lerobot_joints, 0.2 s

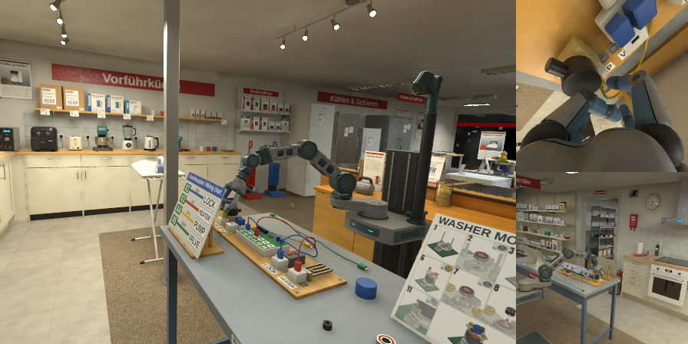R joints 40 -21 45 65 -14 41 -9, 786 -244 86, 50 2 -87, 87 3 50, 14, tips 0 29 120, 23 0 156, 0 62 158, -22 0 156. Torso joints 554. Base. Camera 1295 1003 467, -47 -87 -15, -88 47 5
{"j1.pos": 39.7, "j2.pos": -20.6, "j3.pos": 44.8, "j4.pos": 65.3, "j5.pos": -13.8, "j6.pos": 40.9, "j7.pos": -9.2, "grip.pos": 9, "thumb_x.pos": 0.0, "thumb_y.pos": 28.7, "thumb_z.pos": 120.3, "index_x.pos": 23.4, "index_y.pos": 0.0, "index_z.pos": 156.3, "middle_x.pos": 0.0, "middle_y.pos": 61.8, "middle_z.pos": 157.5, "ring_x.pos": -22.5, "ring_y.pos": 0.0, "ring_z.pos": 155.8, "t1.pos": 554.5, "forward.pos": 0.0, "left.pos": 0.0, "turn_left.pos": 0.0}

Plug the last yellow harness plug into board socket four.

{"j1.pos": 39.7, "j2.pos": -20.6, "j3.pos": 44.8, "j4.pos": 65.3, "j5.pos": -13.9, "j6.pos": 40.9, "j7.pos": -9.2, "grip.pos": 9, "thumb_x.pos": 0.0, "thumb_y.pos": 29.3, "thumb_z.pos": 119.9, "index_x.pos": 26.8, "index_y.pos": 0.0, "index_z.pos": 157.6, "middle_x.pos": 0.0, "middle_y.pos": 62.1, "middle_z.pos": 157.5, "ring_x.pos": -26.4, "ring_y.pos": 0.0, "ring_z.pos": 157.0, "t1.pos": 554.5, "forward.pos": -0.1, "left.pos": 0.0, "turn_left.pos": 0.0}
